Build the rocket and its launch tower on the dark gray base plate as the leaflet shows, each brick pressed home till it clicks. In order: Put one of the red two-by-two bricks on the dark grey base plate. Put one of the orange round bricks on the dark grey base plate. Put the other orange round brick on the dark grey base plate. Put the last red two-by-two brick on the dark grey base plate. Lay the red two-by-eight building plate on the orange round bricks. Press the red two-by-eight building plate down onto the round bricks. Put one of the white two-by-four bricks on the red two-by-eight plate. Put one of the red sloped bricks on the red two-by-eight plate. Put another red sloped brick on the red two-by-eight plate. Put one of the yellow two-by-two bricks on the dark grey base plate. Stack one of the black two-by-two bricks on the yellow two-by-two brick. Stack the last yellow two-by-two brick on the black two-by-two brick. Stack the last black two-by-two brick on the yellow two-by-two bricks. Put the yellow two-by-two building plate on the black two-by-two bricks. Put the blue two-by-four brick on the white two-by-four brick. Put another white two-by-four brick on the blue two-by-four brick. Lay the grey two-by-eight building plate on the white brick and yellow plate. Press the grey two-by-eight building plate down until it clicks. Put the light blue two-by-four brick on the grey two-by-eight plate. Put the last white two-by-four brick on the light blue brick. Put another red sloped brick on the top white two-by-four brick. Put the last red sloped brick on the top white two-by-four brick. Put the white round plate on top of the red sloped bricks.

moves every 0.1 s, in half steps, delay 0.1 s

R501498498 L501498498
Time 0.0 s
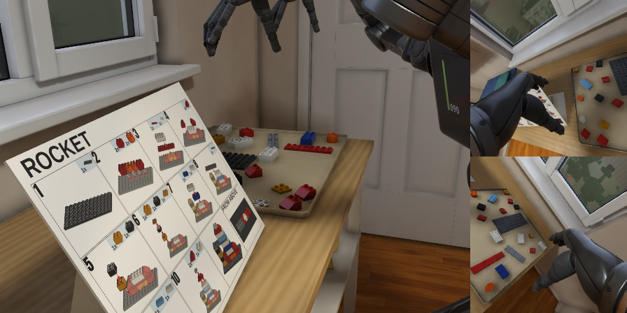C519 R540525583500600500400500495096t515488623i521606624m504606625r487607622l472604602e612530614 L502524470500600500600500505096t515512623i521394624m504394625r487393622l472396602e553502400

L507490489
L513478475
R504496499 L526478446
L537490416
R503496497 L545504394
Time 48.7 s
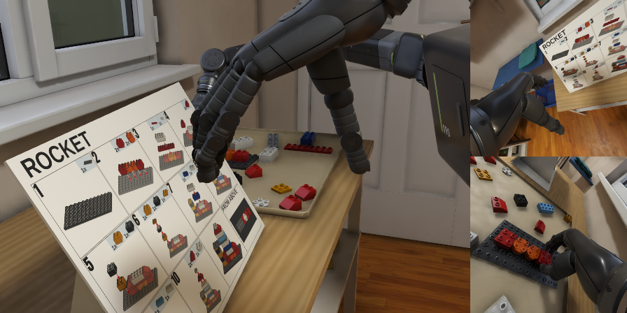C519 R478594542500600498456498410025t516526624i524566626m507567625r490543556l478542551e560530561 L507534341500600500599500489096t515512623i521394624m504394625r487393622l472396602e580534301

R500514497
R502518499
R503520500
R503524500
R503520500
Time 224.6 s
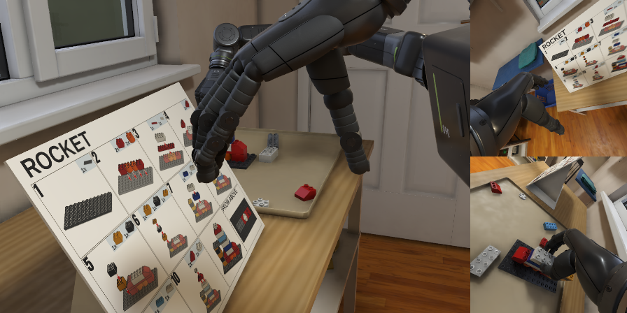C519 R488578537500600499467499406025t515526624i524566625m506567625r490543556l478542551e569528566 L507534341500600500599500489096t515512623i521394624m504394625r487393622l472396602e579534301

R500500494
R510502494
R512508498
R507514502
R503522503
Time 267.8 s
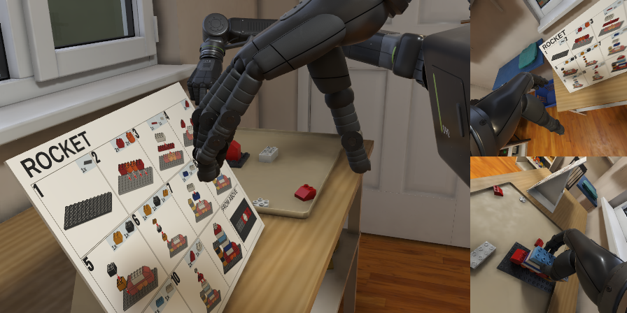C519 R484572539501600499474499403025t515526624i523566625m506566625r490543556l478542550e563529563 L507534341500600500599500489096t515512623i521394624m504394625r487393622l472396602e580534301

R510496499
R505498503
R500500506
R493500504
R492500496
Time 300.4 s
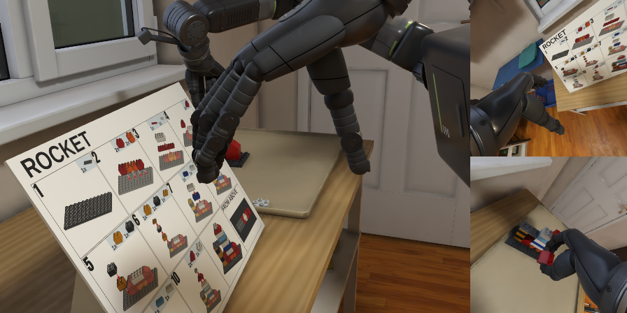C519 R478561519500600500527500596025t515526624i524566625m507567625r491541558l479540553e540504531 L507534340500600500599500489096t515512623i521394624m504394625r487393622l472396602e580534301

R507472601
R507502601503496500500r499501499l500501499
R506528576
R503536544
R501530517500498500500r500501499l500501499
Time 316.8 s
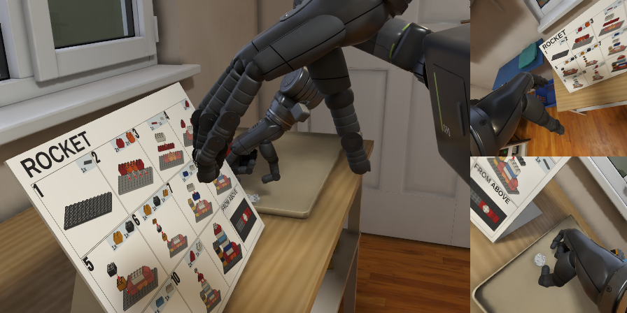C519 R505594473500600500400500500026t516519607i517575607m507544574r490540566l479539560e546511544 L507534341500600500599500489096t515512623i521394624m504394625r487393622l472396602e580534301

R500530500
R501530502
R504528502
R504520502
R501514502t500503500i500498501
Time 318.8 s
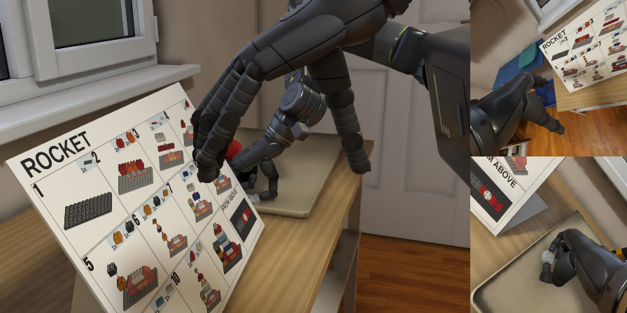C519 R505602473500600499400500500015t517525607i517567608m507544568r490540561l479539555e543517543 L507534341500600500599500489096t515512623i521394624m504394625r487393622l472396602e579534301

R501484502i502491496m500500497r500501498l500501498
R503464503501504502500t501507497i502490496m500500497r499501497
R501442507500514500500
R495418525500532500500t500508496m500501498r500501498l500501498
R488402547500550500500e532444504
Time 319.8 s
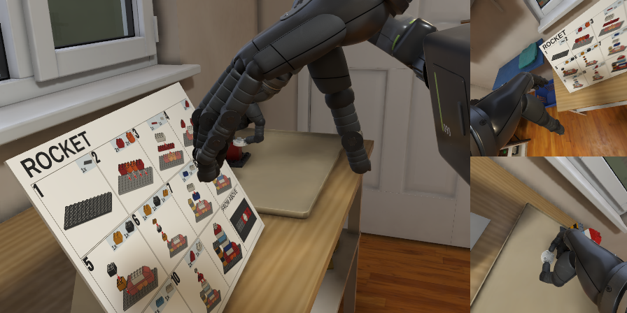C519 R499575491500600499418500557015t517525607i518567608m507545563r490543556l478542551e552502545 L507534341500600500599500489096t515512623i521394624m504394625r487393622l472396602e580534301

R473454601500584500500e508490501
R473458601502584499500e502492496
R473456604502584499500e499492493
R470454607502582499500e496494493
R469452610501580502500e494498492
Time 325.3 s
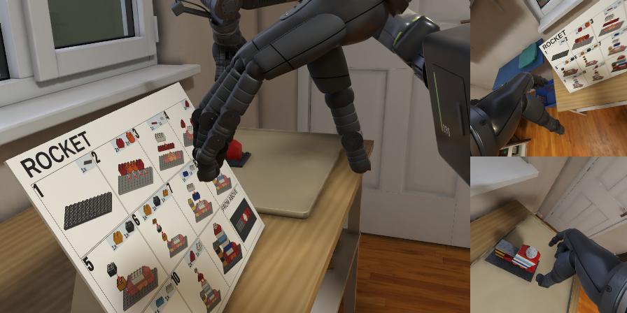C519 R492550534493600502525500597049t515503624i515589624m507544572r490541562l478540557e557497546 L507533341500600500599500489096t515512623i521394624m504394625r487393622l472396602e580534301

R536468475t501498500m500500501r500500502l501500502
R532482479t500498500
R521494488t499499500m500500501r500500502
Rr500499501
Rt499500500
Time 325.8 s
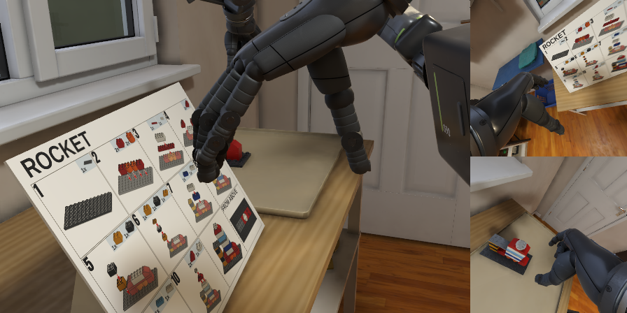C519 R499545528493600502525500597051t516502624i515592625m506543574r490541565l479540559e561493546 L507534341500600500599500489096t515512623i521394624m504394625r487393622l472396602e580534301

Rr500499501
hold
hold
hold
hold
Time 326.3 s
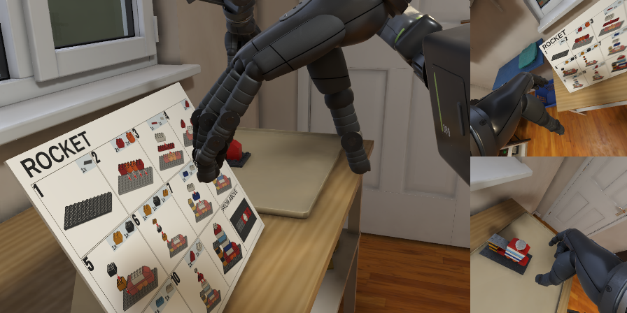C519 R499545528493600502525500597051t515502624i515592625m506543574r490540566l479540559e561493546 L507534341500600500599500489096t515512623i521394624m504394625r487393622l472396602e580534301

hold
hold
hold
hold
hold
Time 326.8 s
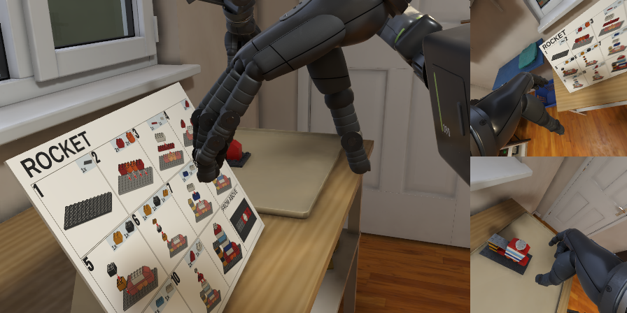C519 R499545528494600502525500597051t515502624i515592625m506543574r490540566l479540559e561493546 L507534341500600500599500489096t515512623i521394624m504394625r487393622l472396602e580534301

done
